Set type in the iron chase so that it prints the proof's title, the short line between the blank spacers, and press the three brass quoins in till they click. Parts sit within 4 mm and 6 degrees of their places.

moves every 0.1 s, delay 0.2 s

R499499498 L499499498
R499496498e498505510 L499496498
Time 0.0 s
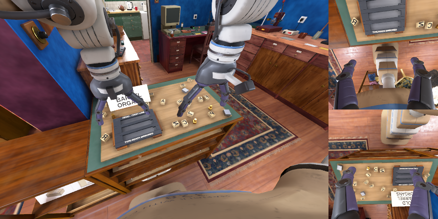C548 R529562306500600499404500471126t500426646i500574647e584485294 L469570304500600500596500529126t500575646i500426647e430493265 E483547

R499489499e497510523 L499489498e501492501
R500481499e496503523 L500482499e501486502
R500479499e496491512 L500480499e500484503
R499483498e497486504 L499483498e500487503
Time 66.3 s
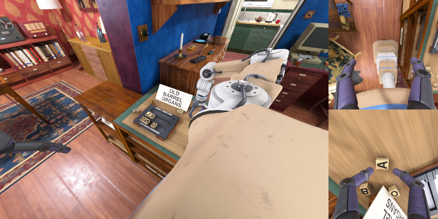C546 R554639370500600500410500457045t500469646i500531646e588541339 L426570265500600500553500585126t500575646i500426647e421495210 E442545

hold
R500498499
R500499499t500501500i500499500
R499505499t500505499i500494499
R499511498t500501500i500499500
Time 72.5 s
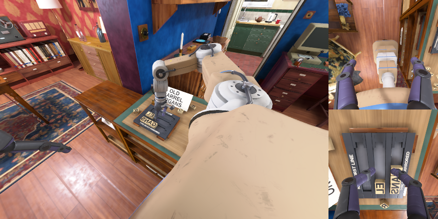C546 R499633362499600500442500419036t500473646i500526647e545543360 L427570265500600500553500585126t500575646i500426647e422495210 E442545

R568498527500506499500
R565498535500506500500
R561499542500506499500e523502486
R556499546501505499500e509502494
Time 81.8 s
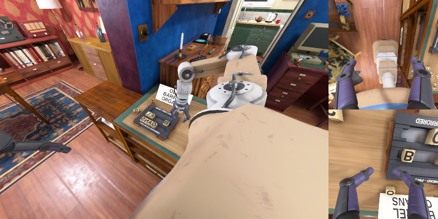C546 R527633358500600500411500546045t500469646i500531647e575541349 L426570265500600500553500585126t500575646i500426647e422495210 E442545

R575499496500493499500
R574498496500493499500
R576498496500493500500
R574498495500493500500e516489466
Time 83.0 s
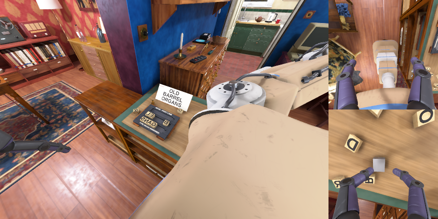C546 R606637354500600500403500523045t500469646i500531647e603529313 L426570265500600500553500585126t500575646i500426647e421495210 E442545

hold
hold
hold
R500499498
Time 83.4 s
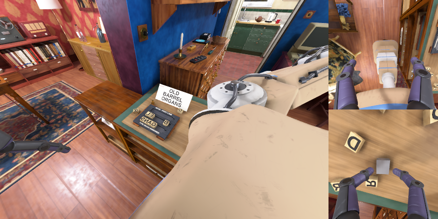C546 R608640354500600500402500522045t500469646i500531647e603531314 L426570265500600500553500585126t500575646i500426647e421495210 E442545

R500500498t500501500i500498500
R501506499t500505499i500493498
R501512500t500501500i500498500
R501514500i500501500
R500511499t500504501i500496501
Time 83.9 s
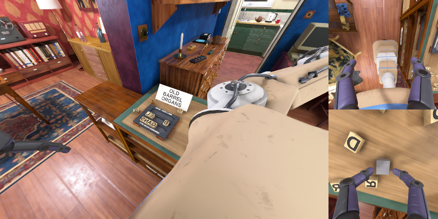C546 R608641354500600500402500522041t500471646i500528646e603532314 L426570265500600500553500585126t500575646i500426647e421495210 E442545

R501505498t500505500i500496500
R500501499t500505500i500495500
Rt500501500i500499500
R500499499t500506498i500491498
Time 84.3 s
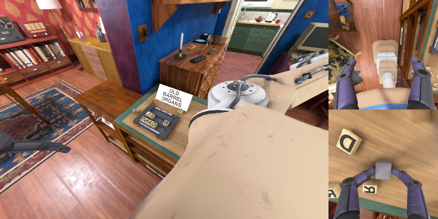C546 R608646354500600500402500522035t500474646i500525647e603535316 L426570265500600500553500585126t500575646i500426647e421495210 E442545

Rt500511497i500484495
Rt500514495i500480493
hold
Ri500480493
R500495498t500513496
R500490498
R498480499500499500500
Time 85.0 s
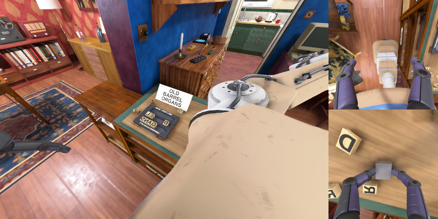C546 R608646354500600500402500522031t500476646i500524646e603535316 L426570265500600500553500585126t500575646i500426647e421495210 E442545

R493470501500498500500
R485469503500496500500
R474475506500493500500
R461485510500489500500
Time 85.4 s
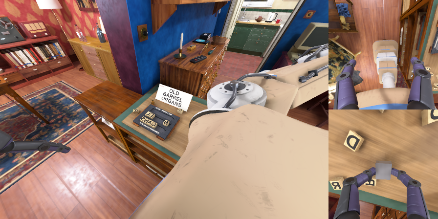C546 R606638355501600500402500520031t500476646i500524646e602530314 L426570265500600500553500585126t500575646i500426647e421495210 E442545

R449493514500486500500
R440498516500483500500e488507527
R433498517500481501500
R431498518500481501500
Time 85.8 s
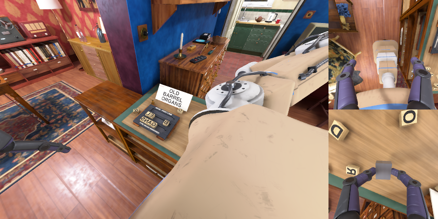C546 R589633360501600500400501503031t500476646i500524646e600525318 L426570265500600500553500585126t500575646i500426647e421495210 E442545

R430498519500481500500
R427498520500480500500
R428498519500480501500
R428498519500479501500
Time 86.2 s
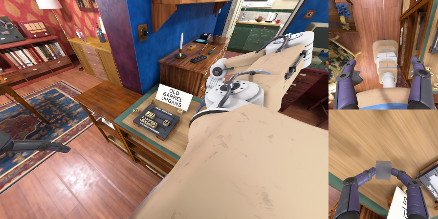C546 R560633368501600500403501476031t500476646i500524646e591530333 L426569265500600500553500585126t500575646i500426647e422494210 E442545

R430498518500480500500
R429498518501480500500
R428498519501480500500
R429498518500480500500e433520523
